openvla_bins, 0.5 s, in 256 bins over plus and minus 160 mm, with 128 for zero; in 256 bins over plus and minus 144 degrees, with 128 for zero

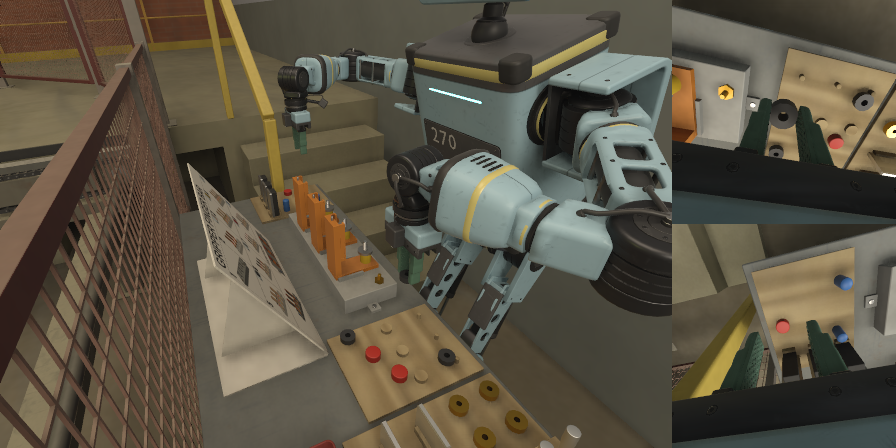R -114 -246 1149, 5 85 52, 40 46 -79, 47. L 139 91 682, 5 85 52, 39 46 -80, 27. Base. Camera 546, -4 -85 -52

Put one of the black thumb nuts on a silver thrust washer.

128 128 128 128 128 128 108 86 73 192 128 128 128 1 128 128 128
